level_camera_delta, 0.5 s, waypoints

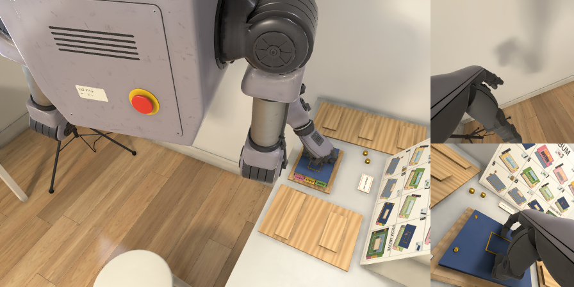R 301 853 707, 1 100 1, 80 0 -60, 21, tips 15 22 109, 23 71 110, 5 45 62, -12 43 55, -28 40 51. L -374 726 1042, 0 100 0, -29 0 -96, 96, tips 15 12 123, 26 -105 124, 5 -106 125, -16 -106 122, -40 -102 103. Base. Camera 1619, -4 73 69, 100 5 0

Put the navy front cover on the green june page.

R500502499500500500499t500499500i500501500m500499500r500500500l500500500 L500500500 B500500500
